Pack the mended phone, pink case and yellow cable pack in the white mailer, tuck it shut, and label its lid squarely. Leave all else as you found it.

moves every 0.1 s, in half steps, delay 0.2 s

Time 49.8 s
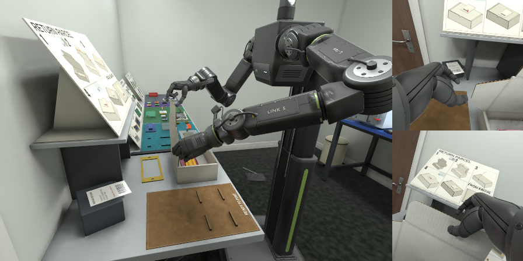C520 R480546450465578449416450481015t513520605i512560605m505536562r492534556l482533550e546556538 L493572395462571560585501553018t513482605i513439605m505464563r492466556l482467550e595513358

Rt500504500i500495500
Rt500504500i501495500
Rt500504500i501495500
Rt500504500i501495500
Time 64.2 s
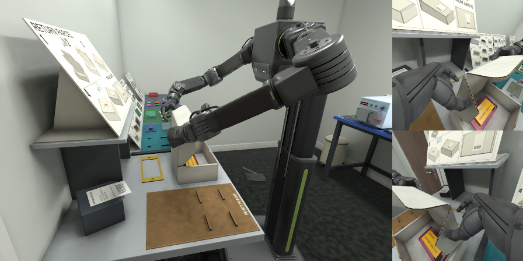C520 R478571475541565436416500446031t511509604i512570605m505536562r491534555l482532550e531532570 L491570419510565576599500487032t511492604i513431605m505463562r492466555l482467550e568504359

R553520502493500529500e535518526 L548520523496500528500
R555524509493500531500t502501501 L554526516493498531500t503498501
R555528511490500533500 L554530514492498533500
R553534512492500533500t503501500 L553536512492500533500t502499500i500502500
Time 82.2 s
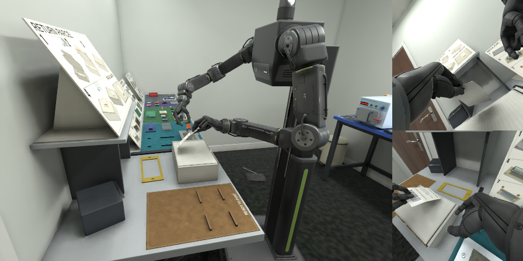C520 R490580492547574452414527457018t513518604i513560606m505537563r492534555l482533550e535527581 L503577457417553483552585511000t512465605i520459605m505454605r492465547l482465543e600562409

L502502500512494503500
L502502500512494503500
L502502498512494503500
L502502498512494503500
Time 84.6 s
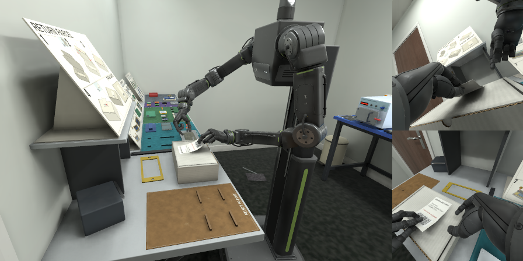C520 R492588475547573452414527457018t513518604i513560606m505537563r492534555l482533550e530534568 L509592458416553486545581537000t512465605i520458606m505454605r492464547l482465543e606564421

R518530422
R515532436
R510534455500502500500
R506532473 L502498500
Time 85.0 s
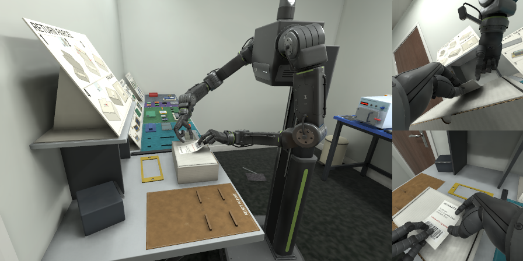C520 R494592462548574452414527457018t513518604i513560606m505537563r492534555l482533550e529538557 L510593458417553486545581537000t512465605i520458606m505454605r492464547l482465543e606564421

R505522487
Ri499502500 Lt503489496i499503499m500505498
Ri498505500 Lt501496499i500501500m500502499
Lt500501500i500499500m500499500
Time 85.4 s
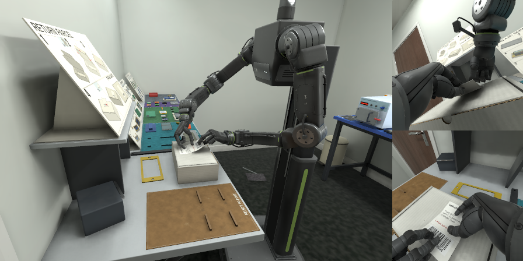C520 R495596458547573451414527457016t513518604i514556605m505537563r492534555l482533550e530540553 L510593458417553486545581537000t512465605i520458606m505454605r492464547l482465543e606564421

Ri498507501 Lt500501500i500499501
Lt500502500i500498501m500498500
Ri498508502 Lt500502500i500497501m500497500
Ri498509501 Lt500506500i499493500m500494500r500501501l500501501
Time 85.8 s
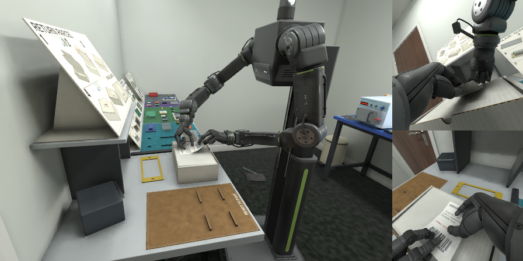C520 R495596457547573451414527457016t513518604i513556604m505537563r492534555l482533550e530540553 L510593458417553486545581537000t512467605i520456606m505453605r492464547l482465543e606564421

Ri498510501 Lt501512499i500488500m500489500r500501504l500501503
Lt501513498i500488500r500501503
Ri497511502 Lt502511498i500493499m500495500r500501506l501502503
Ri497512502 Lt503508498m500501500r500501504l501502503
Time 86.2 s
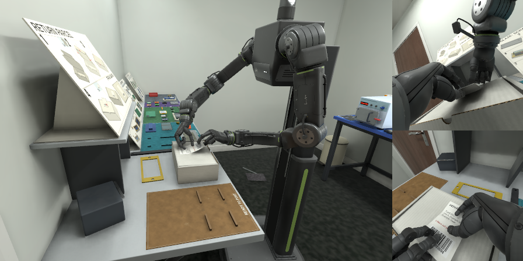C520 R495596457547573451414527457016t513518604i513557604m505537563r492534555l482533550e530540553 L509593458417553486545581537016t511475605i520448606m505445605r492465550l482466545e606564421

Ri497513502 Lt502504499m500502500r500500504
Ri497514501 Lt501502500r500500502
Ri497515501 Lt501500501l500500501
Ri497515501 Lt501499501
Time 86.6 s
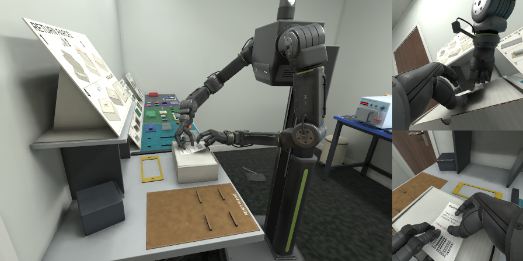C520 R495596457547573451414527457016t513518604i513557605m505537563r492534555l482533550e530540553 L509593458416553486545581537027t513483603i520444605m505443605r492466555l482468548e606564421

Ri497516501 Lt499496501
Lt499495501l500499501
Ri497516501
Ri497517501
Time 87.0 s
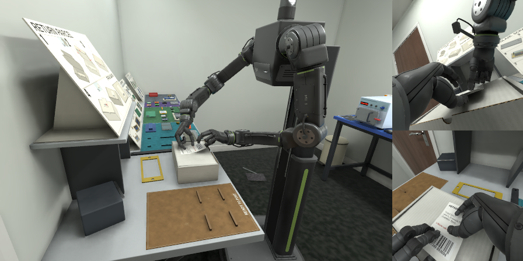C520 R495596457547573451414527457017t513518604i513558605m505537563r492534555l482533550e530540553 L510593458416553486545581537025t513481604i520444605m505444605r492466555l482468549e606564421

hold
Ri496518500
Ri496519500
hold
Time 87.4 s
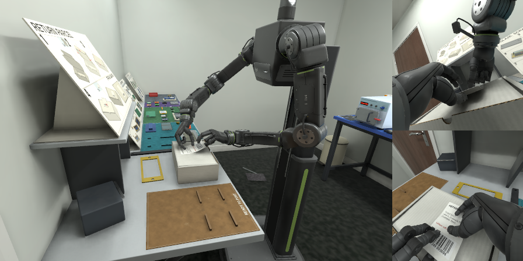C520 R496596457547573451414527457017t513518604i513558605m505537563r492534555l482533550e530540553 L510592458416553486545581537022t513478605i520444605m505444605r492466555l482467550e606564421

Ri496519500 L498500498
Ri496520500 L497502497
hold
hold
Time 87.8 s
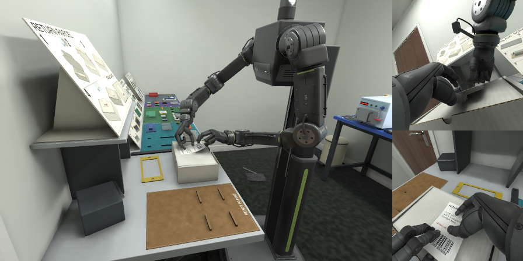C520 R496596457547573451414527457017t513518604i513558605m505537563r492534555l482533550e530540553 L510593458416553486545581537022t513478605i520444605m505444605r492466555l482467550e606564421

Ri496521499
hold
Ri496521499
hold
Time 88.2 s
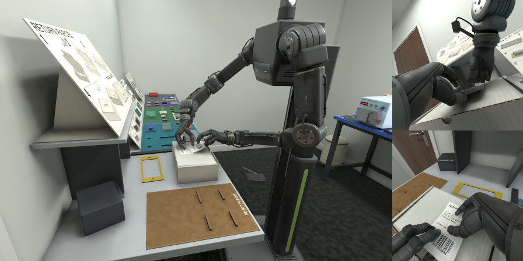C520 R496596457547573451414527457018t513518604i513559605m505537563r492534555l482533550e530540553 L510593458416553486545581537022t513478605i520444605m505444605r492466555l482467550e606564421

L502500498
Ri496521499 L508500500
L512500501
Ri496521500 L516500502
Ri496521500 L516500502
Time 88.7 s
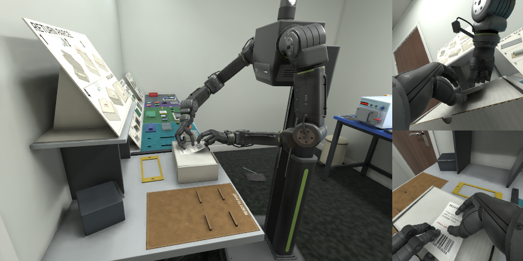C520 R496596457547573451414527457018t513518604i513560605m505537563r492534555l482533550e530540553 L510593458416553486545581537022t513478605i520444605m505444605r492466555l482467550e607564421

L518500502
L518500502
Ri496522499 L516500502
L512500501
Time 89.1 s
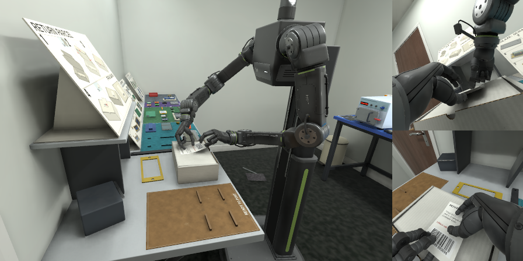C520 R496596457547573451414526457018t513518604i513560605m505537563r492534555l482533550e530540553 L513593459416553486545581537022t513478605i520444605m505444605r492466555l482467550e609563421

L508502502
hold
hold
hold
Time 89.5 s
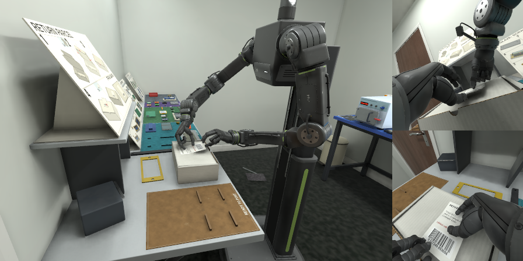C520 R496596457547573451414526457018t513518604i513560605m505537563r492534555l482533550e530540553 L515592459416553486545581537022t513478605i520444605m505444605r492466555l482467550e610563421

Ri496521500 L498500498
hold
L507498495t500506500i500494500m500494500
L520492492i500493500m500493500
R500504500 L538484488e546486496
R500492500 L550476481e560478489
